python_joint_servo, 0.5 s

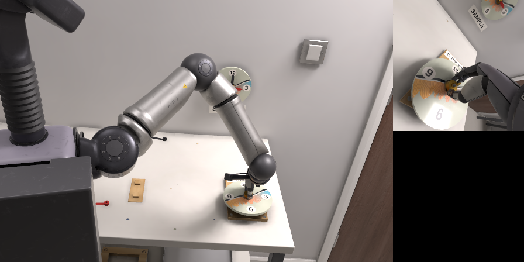R joints 133 44 -74 107 -76 62 42, 183 -556 61, 0 0 -100, 93 -37 0, 19, tips 12 22 104, 20 54 105, 6 53 105, -8 34 49. Torso joints 784. Base. Camera -613 -147 830, 81 -23 -54, -24 -97 6
arm.servo_j([2.325, 0.768, -1.299, 1.876, -1.334, 1.083, 0.725])
arm.gripper.move(0.019)
arm.move_thumb(0.012, 0.022, 0.104)
arm.move_index(0.020, 0.054, 0.105)
arm.move_middle(0.006, 0.053, 0.105)
arm.move_ring(-0.008, 0.034, 0.049)
torso.move(0.784)
base.move(0.000, 0.000, 0.000)

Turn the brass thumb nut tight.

arm.servo_j([2.276, 0.498, -1.073, 2.114, -0.424, 0.408, 1.112])
arm.gripper.move(0.004)
arm.move_thumb(0.014, 0.034, 0.101)
arm.move_index(0.020, 0.049, 0.104)
arm.move_middle(0.005, 0.049, 0.104)
arm.move_ring(-0.008, 0.036, 0.047)
